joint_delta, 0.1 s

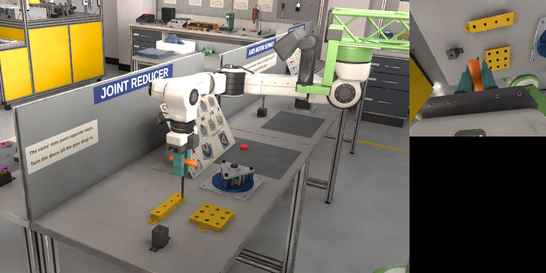R joints -7 89 -83 70 -93 96 86, 741 405 1042, 0 -1 -100, -16 -99 1, 21. Torso joints 435. Base. Camera 364 1418 1570, 27 -89 -36, -95 -31 4

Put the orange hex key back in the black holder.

R408503493354490481448479 B500500500
